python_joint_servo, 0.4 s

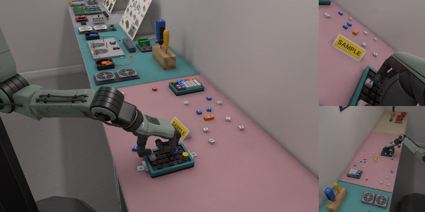R joints 13 0 103 27 -70 -41, 562 -8 34, 8 3 -100, 90 44 9, 33, tips 21 21 131, 21 92 135, 8 53 90, -13 49 80. Torso joints 764. Base. Camera 647 -620 603, -12 83 -54, 99 14 0
arm.servo_j([0.235, -0.009, 1.803, 0.465, -1.225, -0.718])
arm.gripper.move(0.033)
arm.move_thumb(0.021, 0.021, 0.131)
arm.move_index(0.021, 0.092, 0.135)
arm.move_middle(0.008, 0.053, 0.090)
arm.move_ring(-0.013, 0.049, 0.080)
torso.move(0.764)
base.move(0.000, 0.000, 0.000)

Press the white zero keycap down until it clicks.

arm.servo_j([0.183, 0.018, 1.828, 0.435, -1.236, -0.644])
arm.gripper.move(0.021)
arm.move_thumb(0.022, 0.026, 0.129)
arm.move_index(0.022, 0.088, 0.130)
arm.move_middle(0.008, 0.052, 0.089)
arm.move_ring(-0.013, 0.049, 0.079)
